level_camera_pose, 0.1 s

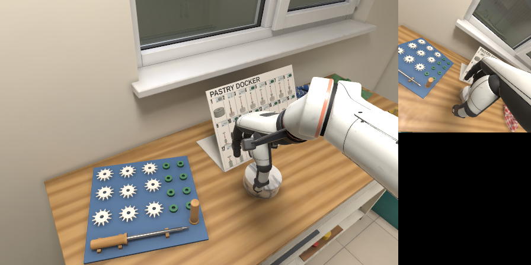R 137 471 428, 1 100 -1, -31 1 95, 62, tips 22 9 177, 21 123 178, 9 62 106, -14 57 94, -30 56 85. Base. Camera 725, 3 65 76, 100 -4 0
R534618357501600499469501595062t500500500i500500500m500500500r500500500l500500500 B500500500

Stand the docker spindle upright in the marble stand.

R528621355500600500470500595047t500511500i500488496r500500499
